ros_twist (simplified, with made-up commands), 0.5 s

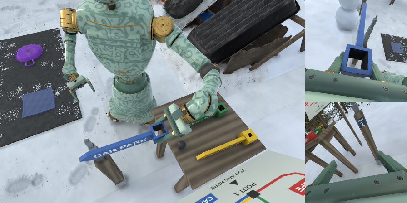R 310 -215 695, 66 68 -31, 62 -73 -28, 110. L 620 285 976, 37 -69 -62, -88 -48 0, 56. Base. Camera 875 299 1565, -56 -7 -83, -15 99 1

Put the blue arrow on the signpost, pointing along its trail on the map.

right_twist: {linear: {x: 0.000, y: 0.000, z: 0.000}, angular: {x: 0.00, y: 0.00, z: 0.00}}
right_gripper: {position: 0.110}
left_twist: {linear: {x: -0.022, y: -0.223, z: 0.067}, angular: {x: -0.01, y: -0.01, z: 0.10}}
left_gripper: {position: 0.044}
cmd_vel: {linear: {x: 0.000, y: 0.000}, angular: {z: 0.000}}
